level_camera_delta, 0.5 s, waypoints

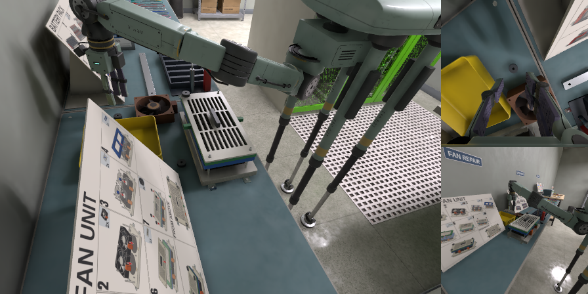R -286 420 627, 1 100 0, 20 0 98, 42. Base. Camera 513, 7 70 71, 100 -9 0

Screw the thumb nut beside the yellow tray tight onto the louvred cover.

R490572499500501501500 B500500500
